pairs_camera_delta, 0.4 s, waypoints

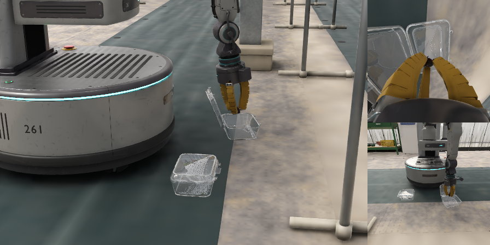R 161 -39 1579, 16 92 36, 96 -22 15, 16. Camera 575, -1 -94 -34

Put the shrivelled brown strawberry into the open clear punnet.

position x=-1 y=+0 z=+6 rotation rx=-0.1 ry=-0.8 rz=+0.3 grip=-5
